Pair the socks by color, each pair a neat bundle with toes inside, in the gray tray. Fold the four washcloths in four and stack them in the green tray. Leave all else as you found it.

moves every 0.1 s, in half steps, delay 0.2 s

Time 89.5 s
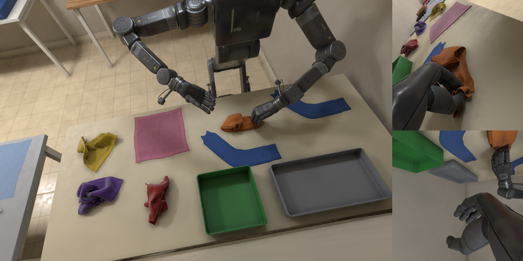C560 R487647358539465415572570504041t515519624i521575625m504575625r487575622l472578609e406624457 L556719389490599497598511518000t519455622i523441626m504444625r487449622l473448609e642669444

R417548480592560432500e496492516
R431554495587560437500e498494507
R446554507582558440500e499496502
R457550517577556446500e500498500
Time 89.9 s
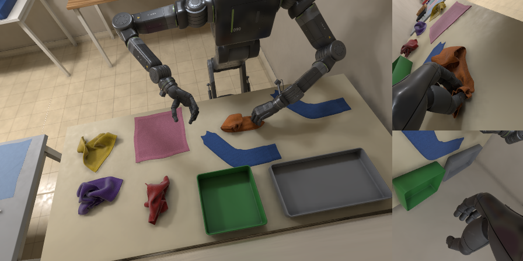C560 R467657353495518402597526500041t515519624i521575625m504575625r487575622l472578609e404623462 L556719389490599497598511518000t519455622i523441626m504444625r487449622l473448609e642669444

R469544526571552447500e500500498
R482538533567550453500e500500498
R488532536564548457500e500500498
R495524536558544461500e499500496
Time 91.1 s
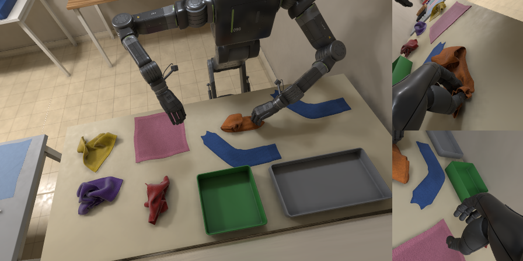C560 R458678374497600494567497426041t515519624i521575625m504575625r487575622l472578609e405623461 L556719389490599497598511518000t519455622i523441626m504444625r487449622l473448609e642669444

Re500500500
R502498500500500500500
hold
hold
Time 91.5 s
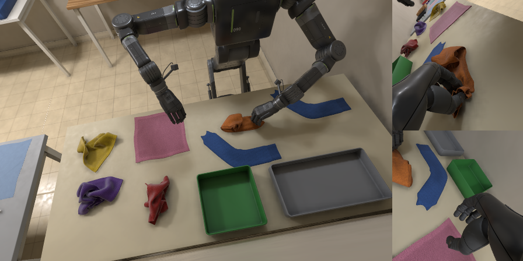C560 R459678376500600500564500423041t515519624i521575625m504575625r487575622l472578609e405623460 L556719389490599497598511518000t519455622i523441626m504444625r487449622l473448609e642669444

hold
hold
hold
R501498498
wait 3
L499500502501502496500
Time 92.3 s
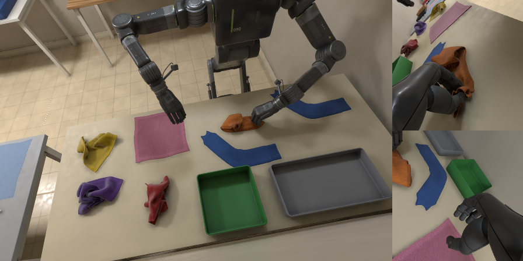C560 R458678375500600500564500423041t515519624i521575625m504575625r487575622l472578609e405623460 L556719389490599497598511518000t519455622i523441626m504444625r487449622l473448609e642669444

L495490503502502493500
L488480501502502491500
L485470499502502491500
L483464498501502489500
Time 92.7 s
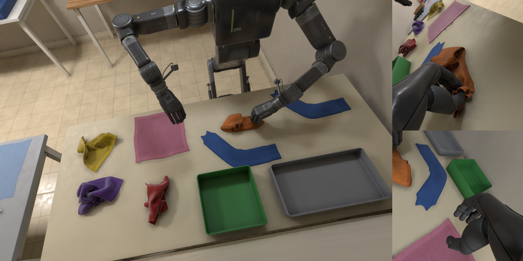C560 R459678375500600500564500423041t515519624i521575625m504575625r487575622l472578609e405623460 L556718390493600498598508517000t519455622i523441626m504445625r487449622l473448609e641668443

L481464499503502489500
L477466498502502485500i496520492
L476468496504500483500
L472468497503500481500t501477488
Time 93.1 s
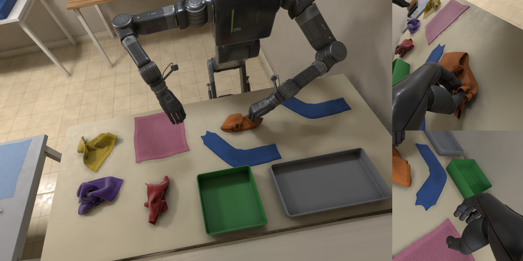C560 R458678375500600500564500423041t515519624i521575625m504575625r487575622l472578609e405623460 L552712389500600500599500516000t519455622i523441626m504446625r487449622l473448609e638665438

L468468496503500479500i500521491r500501500
L466472496503500479500
L464476495503500479500
L464482495503500479500m501507497
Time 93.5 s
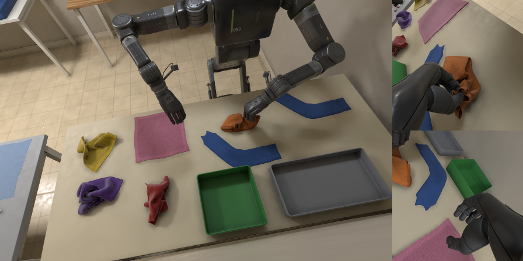C560 R458678375500600500564500423041t515519624i521575625m504575625r487575622l472578609e405623460 L546706388514599502598485516000t516455621i517440626m504446624r487450622l473448609e631660430

L462488495503500479500
L460492496502500477500
L457496494502500477500
L457496494502500477500
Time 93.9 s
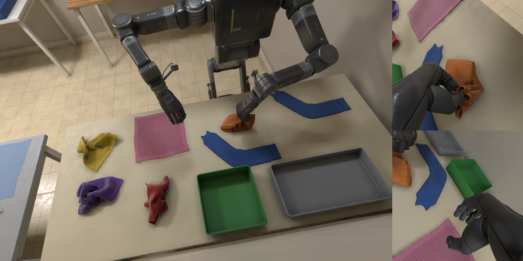C560 R458678375500600500564500423041t515519624i521575625m504575625r487575622l472578609e405623460 L539703387529596505594471515000t516455622i516440626m504446625r487450622l473448609e619655422

L457498494504500476500
L460498496503500479500e421464481
L462500495503500479500e420464487
L466502494501500481500
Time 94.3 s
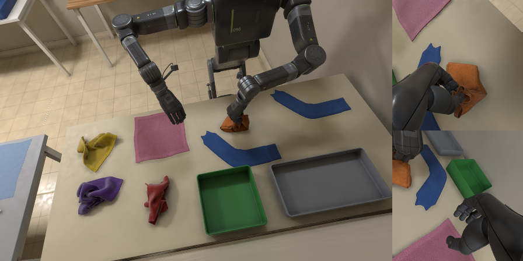C560 R458678375500600500564500423041t515519624i521575625m504575625r487575622l472578609e405623460 L532702386543590508589456514000t517455622i516440626m504446625r487450622l473448609e603650417

L464508497501500481500
L467514498502500483500
L468516498502500485500
L476514496503500487500
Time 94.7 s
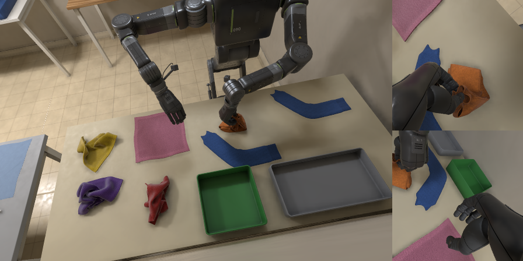C560 R458678375500600500564500423041t515519624i521575625m504575625r487575622l472578609e405622460 L524704384557582510581443513000t517455622i516441626m504446624r487450622l473448609e588645415

L483510498501500489500
L492504500i504521492
hold
L502498501
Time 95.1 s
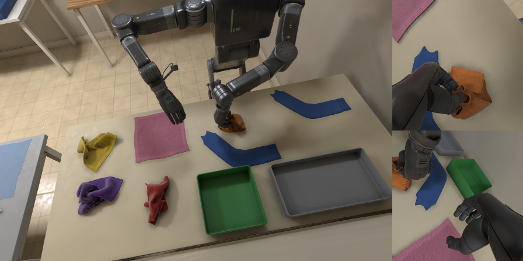C560 R458678375500600500564500423041t515519624i521575625m504575625r487575622l472578609e405623460 L519706384564576511575435512000t517455622i516441626m504446625r487450622l473448609e574644417

Lt500477488i500522491m501507497l500501500
hold
Lt499477488
Lm500506497r500501500
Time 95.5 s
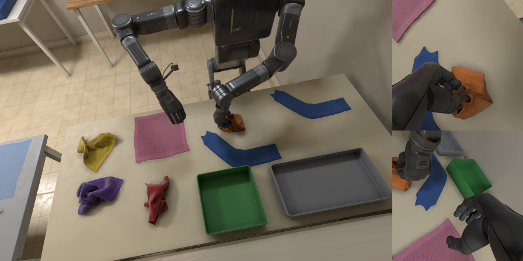C560 R459678375500600500564500423041t515519624i521575625m504575625r487575622l472578609e405623460 L519706384564576511575435512000t520454622i524441626m505448624r487450622l473448609e573644418

Lt499476488
hold
L500500502
L497506503499500504500l500501500
L493512504498500509500
L493516504497500513500
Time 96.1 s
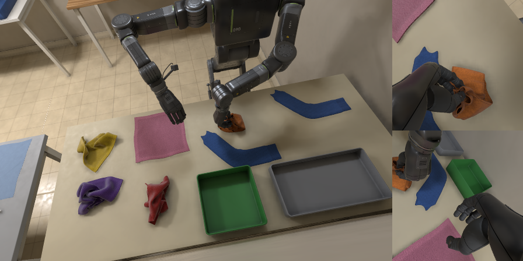C560 R458678375500600500564500423041t515519624i521575625m504575625r487575622l472578609e405623460 L519707384564576511575436512000t520454622i526441626m504448624r487451622l473449609e573644418

L492514502498500515500
L494512501497500513500
L496506501497500511500t499480489i493519492m500505497r500499500l499498500
L499502502t497495497i494510496m500497500r500492501l499494501
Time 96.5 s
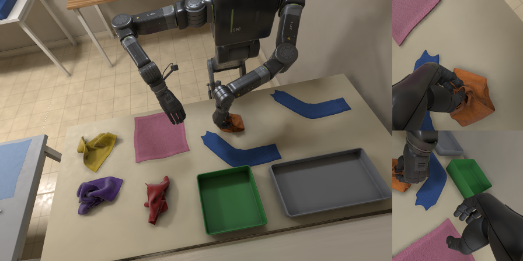C560 R458678375500600500564500423041t515519624i521575625m504575625r487575622l472578609e405623460 L517710384557581510580442513000t520454622i526441626m504448624r487451622l473450609e576647418

Lt496512502i498498499m500489501r500488500l499487501
L500498502t497518503i499494499m500487501r500486500l500485500
L500498502500500502500t497519502i499492499m500488501r500490500l501490499
Lt499511501i499495500m500494501r500494500l501494499
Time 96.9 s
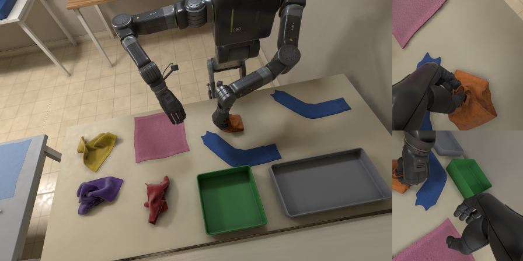C560 R458678375500600500564500423041t515519624i521575625m504575625r487575622l472578609e405623460 L516711384553584509583446514000t518456622i522441626m504444624r487444622l472443610e578648418

Lt500503500m500499500
Ll500499500
L500498500499500502500
L498498500499500504500t500499500
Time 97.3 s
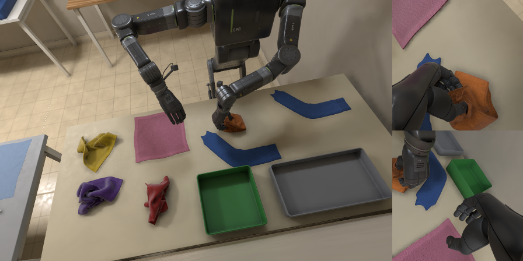C560 R458678375500600500564500423041t515519624i521575625m504575625r487575622l472578609e405623460 L516711384553584509583446514025t515473624i521434625m504434625r487434622l473432609e578648418

L496496501498500507500
L490496500498500509500
L487494499499500511500
L484494500499500513500
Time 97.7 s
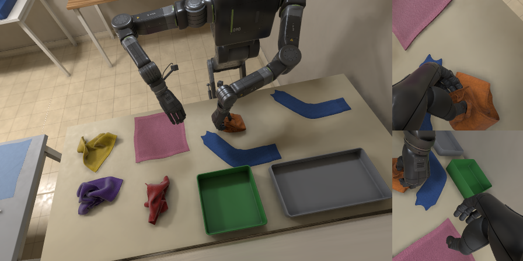C560 R458678375500600500564500423041t515519624i521575625m504575625r487575622l472578609e405623460 L515711384550586508585449514023t515472624i521434625m504434625r487434622l472432609e579649418

L487492499497500513500t500504500i500496500m500496500r500496500l500496500
L494488501497498513500
L502480500498494515500
L506468500498492517500e539488490
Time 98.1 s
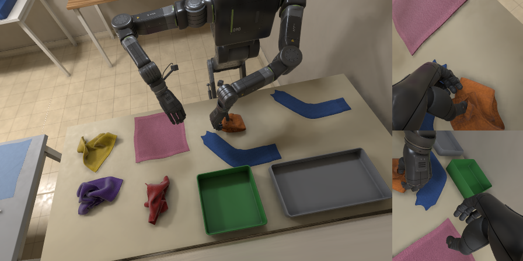C560 R458678375500600500564500423041t515519624i521575625m504575625r487575622l472578609e405623460 L511710383543590507589457515027t515474624i521432625m504432625r487431622l472430609e580650418

L506456500496492517500e542474485
L506450500496492516500e540468486
L505452503497494513500e533476490
L504458501499494511500e525478492
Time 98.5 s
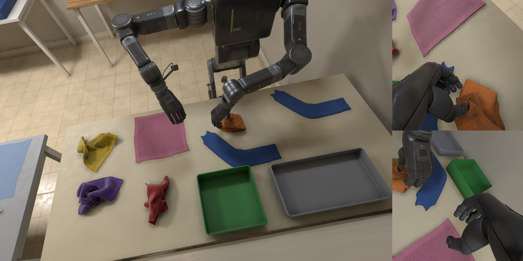C560 R459678375500600500564500423041t515519624i521575625m504575625r487575622l472578609e405622460 L511704383532595506592467520031t515476624i521430625m504430625r487430622l472428609e588648416

L504472501500496508500e515484494
L504484501499498504500
hold
hold
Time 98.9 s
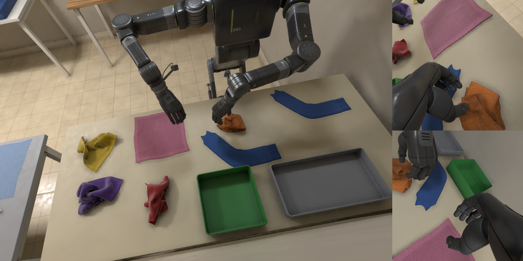C560 R458678375500600500564500423041t515519624i521575625m504575625r487575622l472578609e405623460 L512697383525597506594474524031t515476624i521430625m504430625r487430622l472428609e594643414

hold
R520498507t500501500i500499500m500499500r500499500l500499500 L521494503499494502500t500505500i500496500m500496500r500496500l500495500
R540498511 L546488501498486507500
R560498516500498500500 L570482501496480509500l500497500
R570498518 L582478500495476512500t500501500
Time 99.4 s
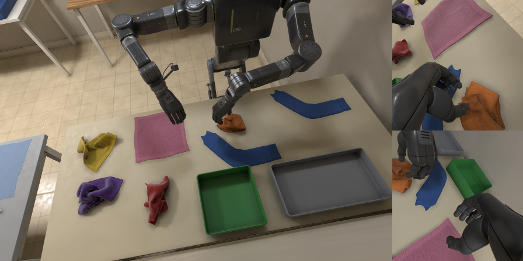C560 R459678375500600500564500423041t515519624i521575625m504575625r487575622l472577609e405623460 L513696383525597506593475525033t515477624i521429625m504429625r487429622l472427609e596643414

R577498520500496500500 L591476502493472512500
R581500521 L599476502493470512500
R588500523500496500500 L606476504493468512500e613498540
R593502524 L609476506493468514500e611496549
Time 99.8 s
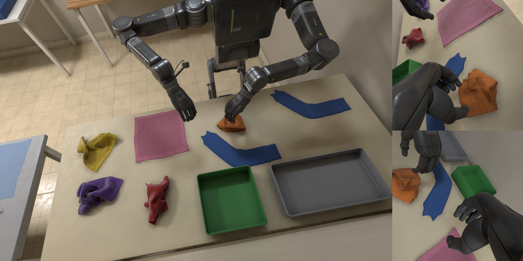C560 R472678378500600500565500424039t515520624i521574625m504574625r487575622l472577609e406623455 L528693383516599506590483541040t515480624i521426625m504426625r487426622l472423609e615644417

R595500526500498500500 L611478507493470514500
R593500526500498500500 L610484510495472512500
R589500527500496500500 L606490513496472509500
R587502528e537506433 L600492514496472507500
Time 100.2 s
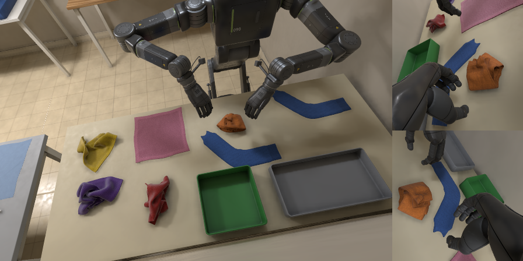C560 R490679383500600500566500425039t515520624i521574625m504574625r487575622l472577609e410625445 L549688384506600503580494560040t515480624i521426625m504426625r487426622l472423609e638644427

R587504528500496500500 L599498517497474505500
R588504530 L599500519500474500500
R591508533 L602502520502474500500
R591508535500498498500 L600502520500476500500
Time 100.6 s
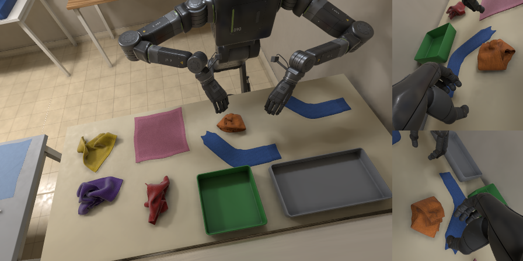C560 R508679388500600500568500426039t515520624i521574625m504574625r487575622l472577609e417627432 L569687386500600500567500574040t515480624i521426625m504426625r487426622l472423609e655644441

R591510535500496498500 L600504522500478500500e553478580
R592512539e583520428 L604506521500478498500e550472584
R593514541 L604504521500480500500
R593514541498498500500 L603506524502480500500
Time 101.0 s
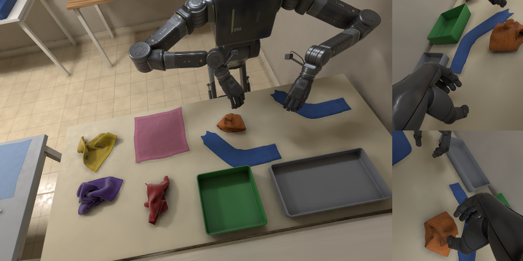C560 R526681395500600500569500428039t515520624i521574625m504574625r487575622l472577609e430631417 L590688390500600500553500585040t515480624i521426625m504426625r487426622l472423609e666641457

R593518541 L603508526502478500500
R591520543500496500500 L603510524500476500500
R589522542e606526463 L600510522500476500500
R587522542500496500500e608522471 L598510523500474498500
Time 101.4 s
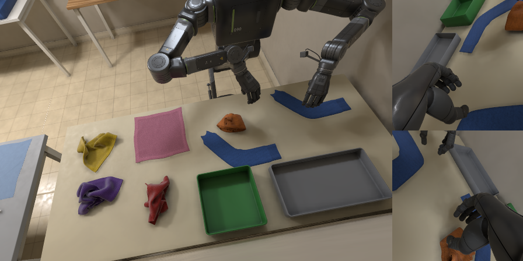C560 R545685403500600500570500429039t515520624i521574625m504574625r487575622l472577609e450637404 L611689395500600501540500592040t515480624i521426625m504426625r487426622l472423609e674636474

R582522541e607524482 L597512523500470498500
R580524542500496500500e601530491 L594512522500468500500
R578524540500496498500e595528499 L594514522500466500500
R576528541500496498500e592530504 L592516522500466500500
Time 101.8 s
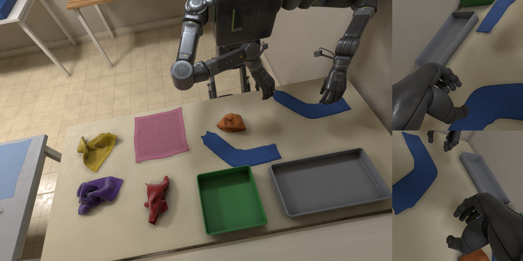C560 R563690411499600500572500430039t515520624i521574625m504574625r487575622l472577609e471642398 L631692399500600500522500598040t515480624i521426625m504426625r487426622l472423609e677630489

R577536545e594532512 L596528521500470500500
R578546547e594538520 L596540521500478500500
R575554545e587540528 L594552522501482498500
R563558540e569554536 L581560521501482498500
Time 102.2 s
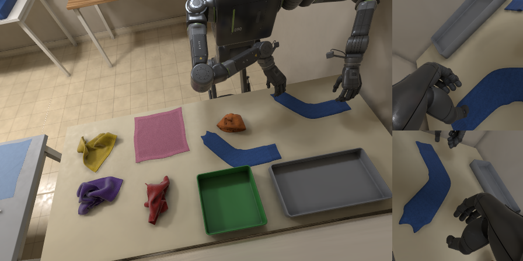C560 R579696420500600500573500432039t515520624i521574625m504574625r487575622l472577609e490648399 L651696404499600500500500600040t515480624i521426625m504426625r487426622l472423609e677626498

R542558529e541566539 L557560515500484498500
R522558515e516570539 L535558508500486500500
R509550504e499564535 L513550503500492500500
R502542501e494554532 L506540500
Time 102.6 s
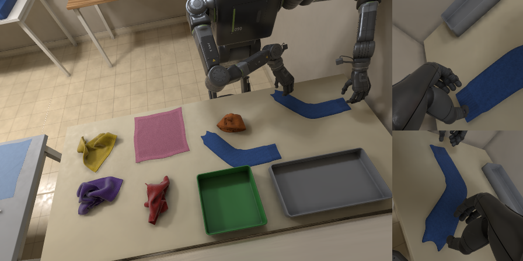C560 R593707428500600500573500432039t515520624i521574625m504574625r487575622l472577609e504659405 L668708408500600500487500599040t515480624i521426625m504426625r487426622l472423609e677625501

R500526500e495534522 L500526500
Re499512511
hold
hold
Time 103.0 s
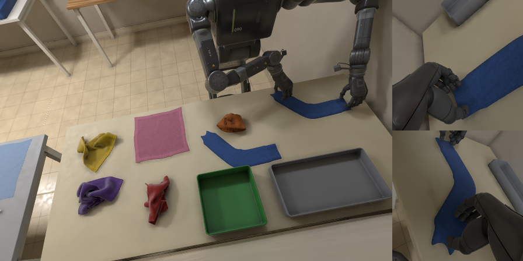C560 R594716428500600500573500432039t515520624i521574625m504574625r487575622l472577609e503669411 L670717408499600501484499599040t515480624i521426625m504426625r487426622l472423609e677628498

hold
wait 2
R494498500 L495498497
hold
hold
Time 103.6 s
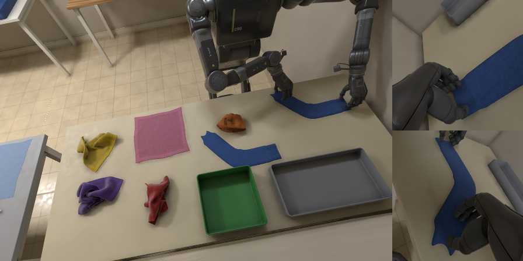C560 R594716428500600500573500432039t515520624i521574625m504574625r487575622l472577609e503669412 L670717408500600500484499599040t515480624i521426625m504426625r487426622l472423609e677628498

hold
hold
R498500500 L498500500
R498504500 L498502500
R498506500 L498504500
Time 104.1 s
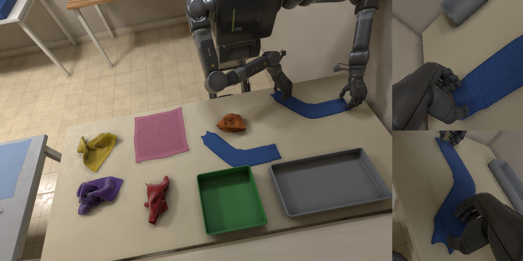C560 R594716428500600500573500432039t515520624i521574625m504574625r487575622l472577609e502669412 L670717408500600500484500599040t515480624i521426625m504426625r487426622l472423609e677628498

R498506500 L498506500
R498506500 L498506500
R498506500 L498506500
R498506499 L498504500
